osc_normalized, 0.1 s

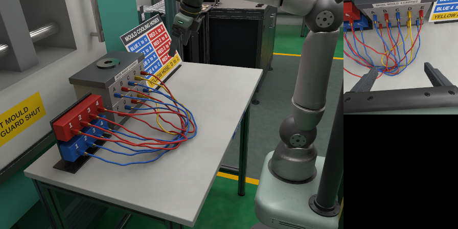R 448 2 305, 36 -1 -93, -2 -100 0, 100. Base. Camera 47 943 664, 37 -77 -52, -92 -39 -8

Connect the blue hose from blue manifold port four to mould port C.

[0.000, 0.000, 0.000, 0.000, 0.000, 0.000, -0.82, 0.000, 0.000, 0.000]
